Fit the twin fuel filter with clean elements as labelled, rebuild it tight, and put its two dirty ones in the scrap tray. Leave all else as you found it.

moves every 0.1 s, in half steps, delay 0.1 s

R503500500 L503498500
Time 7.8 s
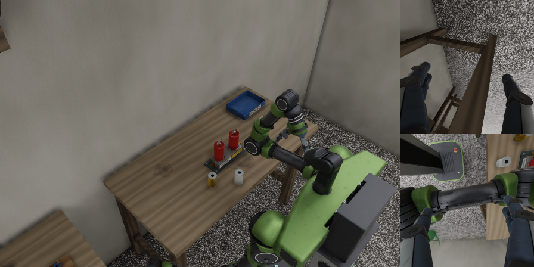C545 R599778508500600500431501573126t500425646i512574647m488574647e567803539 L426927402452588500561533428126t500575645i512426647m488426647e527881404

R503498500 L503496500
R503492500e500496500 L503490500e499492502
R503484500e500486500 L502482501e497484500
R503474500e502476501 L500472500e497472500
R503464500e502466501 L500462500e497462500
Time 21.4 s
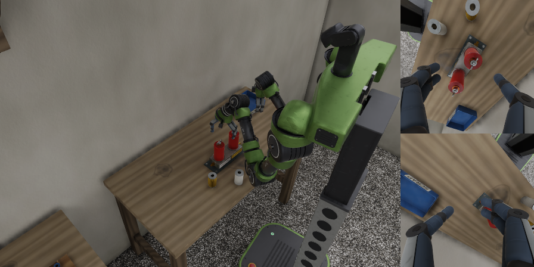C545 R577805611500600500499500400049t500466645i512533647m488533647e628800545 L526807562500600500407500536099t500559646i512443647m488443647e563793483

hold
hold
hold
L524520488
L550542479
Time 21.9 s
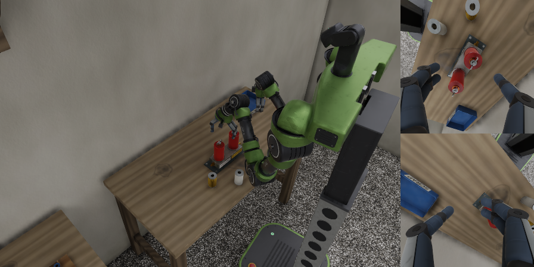C545 R577805611500600500499500400049t500466645i512533647m488533647e628800545 L526807562500600500407500535099t500559646i512443647m488443647e563793483

L575568468
L585582464
L567586471
L541582482
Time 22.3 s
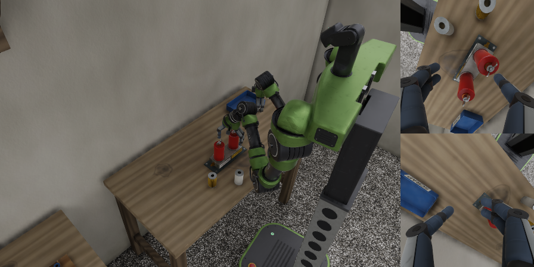C545 R577805611500600500499500400049t500466645i512533647m488533647e628800545 L536818558499600500406499535099t500559646i512443647m488443647e567796475

L520558503
L510532521
L500512531
L487502535
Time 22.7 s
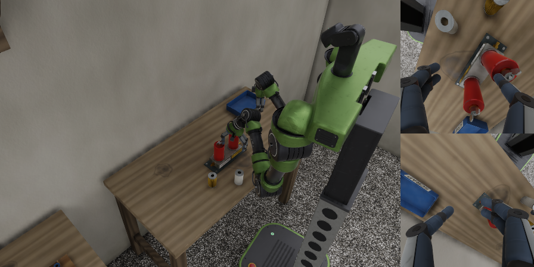C545 R577805611500600500499500400049t500466645i512533647m488533647e628800546 L540826559500600500407500535099t500559646i512443647m488443647e569798471

L468498531
L452498522
L445498498
L447498474t500504499
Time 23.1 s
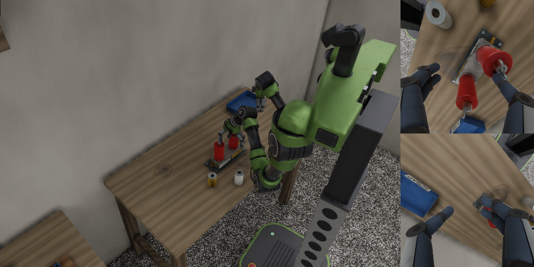C545 R577805611500600500499500400049t500466645i512533647m488533647e628800546 L535827563500600500406500535097t500556646i512443647m488443647e568796476

L467498449
L492498435t500505499
L525498439
L549498455
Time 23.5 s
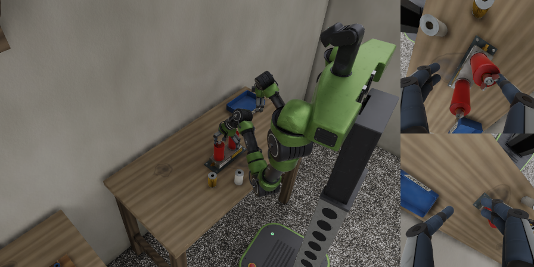C545 R577805611500600500499500400049t500466645i512533647m488533647e628800546 L531827557500600500407500536102t500562645i512443647m488443647e567797472

L561498488t500499500
L559498518t500497501
L539498546t500495501
L516498562t500495501
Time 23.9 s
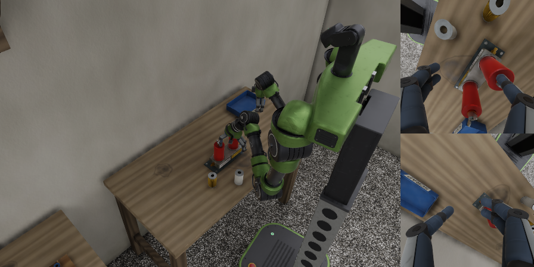C545 R577805610500600500499500400049t500466645i512533647m488533647e628800545 L538827554499600500406500535103t500562645i512443647m488443647e569799467

L484498561t500496501
L457498545
L442498515
L441498482
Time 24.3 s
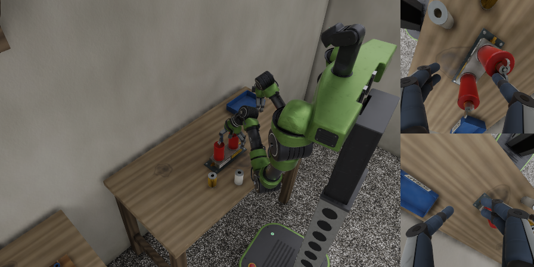C545 R577805611500600500499500400049t500466645i512533647m488533647e628800546 L537827563500600500406500535096t500555646i512443647m488443647e568796475

L458498454t500504499
L481498438
L514498437t500504499
L539498448
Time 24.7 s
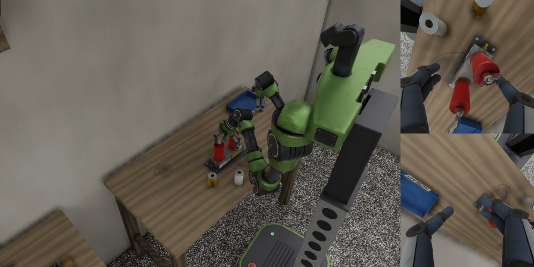C545 R577805611500600500499500400049t500466645i512533647m488533647e628800546 L530826558500600500407500536100t500559645i512443647m488443647e567797473

L557498475
L562498506
L548498535t500497501
L529498556t500496501
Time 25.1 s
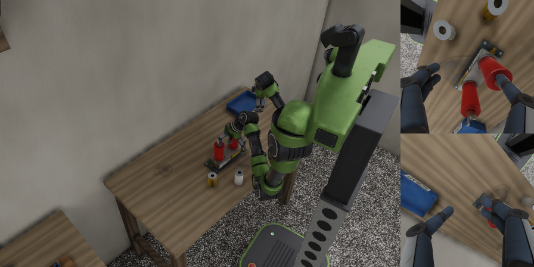C545 R577805611500600500499500400049t500466645i512533647m488533647e628800545 L538826554499600500406500535103t500562645i512443647m488443647e569799467

L496498562t500497500
L468496553
L446496528
L438498496
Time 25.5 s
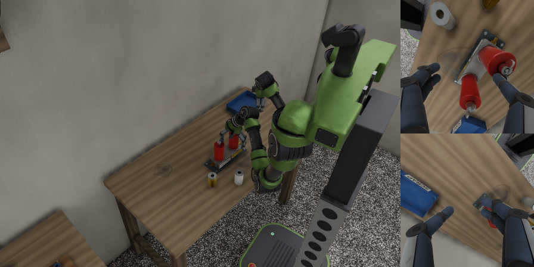C545 R577805611500600500499500400049t500466645i512533647m488533647e628800546 L538826563500600500406500535097t500556646i512443647m488443647e568797475

L450498465t500503500
L470498443t500504500
L501498435
L529498441t500503500
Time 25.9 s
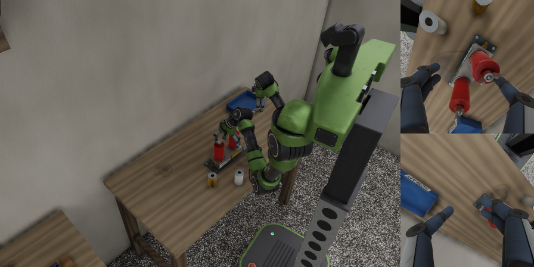C545 R577805611500600500499500400049t500466645i512533647m488533647e628800546 L530826559500600500407500536099t500559646i512443647m488443647e566797474

L551498464
L562498492t500499500
L555498525t500497500
L538498547t500495501
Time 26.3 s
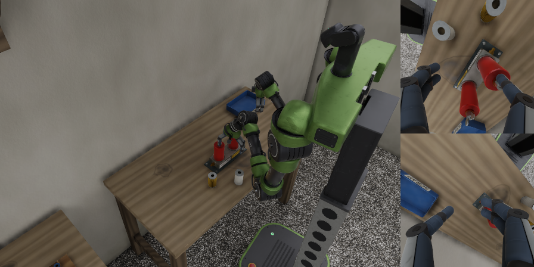C545 R577805611500600500499500400049t500466645i512533647m488533647e628800545 L537826554499600500406500535104t500563645i512443647m488443647e569799467

L508498557t500496501
L481498552t500497501
L473498535t500499500
hold
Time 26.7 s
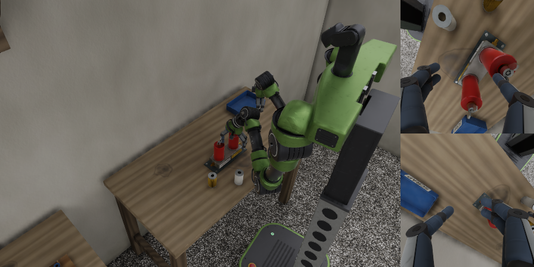C545 R577805611500600500499500400049t500466645i512533647m488533647e628800546 L538826562500600500406500535097t500556646i512443647m488443647e569797474

Lt500502499
Lt500504499
hold
Lt500505499
